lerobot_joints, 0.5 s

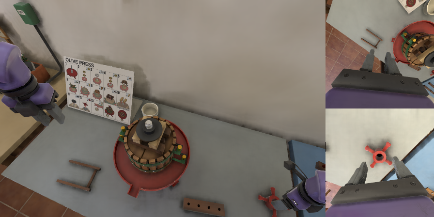R joints 108 137 46 135 30 94 -48, 216 -449 91, 0 0 -100, 44 -90 0, 74. L joints 79 81 121 124 48 138 1, 390 331 363, 0 0 -100, 17 -98 0, 32. Torso joints 795. Base. Head 0 52. Camera 125 0 754, 62 0 -79, 0 -100 0
{"right_j1.pos": 108.3, "right_j2.pos": 136.8, "right_j3.pos": 46.4, "right_j4.pos": 134.8, "right_j5.pos": 30.2, "right_j6.pos": 94.3, "right_j7.pos": -48.0, "right_grip.pos": 78, "left_j1.pos": 79.4, "left_j2.pos": 81.3, "left_j3.pos": 121.1, "left_j4.pos": 123.9, "left_j5.pos": 47.8, "left_j6.pos": 138.0, "left_j7.pos": 1.4, "left_grip.pos": 34, "t1.pos": 795.2, "forward.pos": 0.0, "left.pos": 0.0, "turn_left.pos": 0.0, "pan.pos": 0.1, "tilt.pos": 51.9}

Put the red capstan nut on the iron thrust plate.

{"right_j1.pos": 110.1, "right_j2.pos": 133.3, "right_j3.pos": 36.6, "right_j4.pos": 128.6, "right_j5.pos": 29.4, "right_j6.pos": 84.1, "right_j7.pos": -41.6, "right_grip.pos": 78, "left_j1.pos": 79.4, "left_j2.pos": 81.3, "left_j3.pos": 121.2, "left_j4.pos": 123.9, "left_j5.pos": 47.9, "left_j6.pos": 137.9, "left_j7.pos": 1.4, "left_grip.pos": 34, "t1.pos": 795.2, "forward.pos": 0.1, "left.pos": 0.0, "turn_left.pos": 0.0, "pan.pos": 0.1, "tilt.pos": 51.8}
